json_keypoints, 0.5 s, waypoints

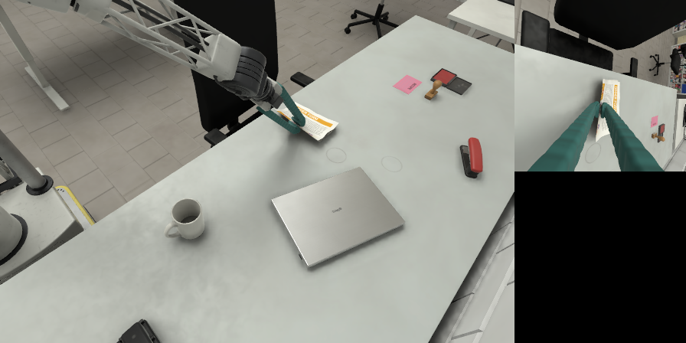R 498 978 793, 1 61 -79, 2 79 61, 3. Camera 943 306 1535, -41 45 -79, 70 71 4
{"arm": {"points": [496.9, 904.3, 887.8, 497.8, 969.1, 786.1, 498.1, 986.8, 800.0]}}

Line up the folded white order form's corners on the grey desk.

{"arm": {"points": [497.2, 892.0, 881.3, 498.1, 964.8, 785.4, 498.4, 979.6, 798.7]}}
